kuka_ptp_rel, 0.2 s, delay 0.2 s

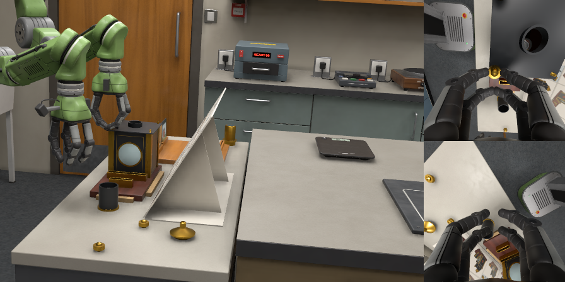R joints 32 -19 79 51 124 143 -54, 429 -412 144, 0 0 -100, -83 55 0, 14, tips 18 -15 147, 18 15 147, -18 14 146, -18 -15 147. L joints -44 18 45 49 60 -148 -74, 453 -161 166, 0 0 -100, 100 4 0, 16, tips 19 16 146, 18 -16 146, -18 -5 141, -18 5 142. Torso joints 770. Base. Camera 863 -1706 543, -8 97 -25, 99 9 6

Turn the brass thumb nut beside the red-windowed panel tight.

R: GRIP(14.3)
L: PTP_REL {A1 -0.09, A2 -0.11, A3 -0.52, A4 1.02, A5 0.80, A6 -0.86, A7 -5.22}
L: GRIP(1.4)
